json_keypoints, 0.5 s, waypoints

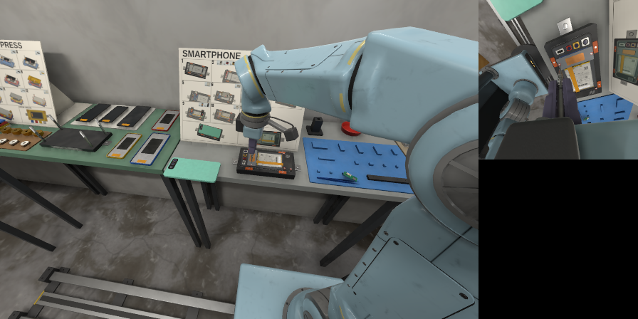R 381 211 98, 1 1 -100, 99 -16 1, 7. Base. Head 8 46. Camera 19 196 427, 69 10 -72, 14 -99 0
{"arm": {"points": [380.4, 209.7, 218.4, 367.9, 212.8, 98.3, 394.5, 208.6, 98.4]}, "base": [0.0, 0.0, 0.000], "head": [0.141, 0.802]}

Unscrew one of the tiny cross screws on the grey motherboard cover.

{"arm": {"points": [383.5, 206.6, 213.4, 376.2, 199.2, 93.4, 389.8, 213.9, 93.3]}, "base": [0.0, -0.2, 0.000]}
